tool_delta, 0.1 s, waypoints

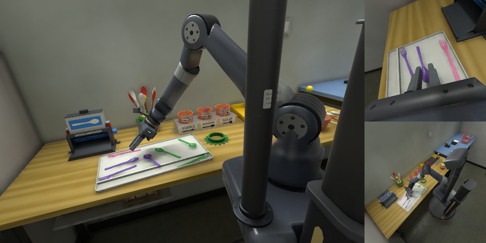R -254 398 702, -70 67 -25, -29 5 95, 17. Base. Camera 468, -4 39 92, 100 9 0

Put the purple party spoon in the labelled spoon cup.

R508486532503509489500 B501500500
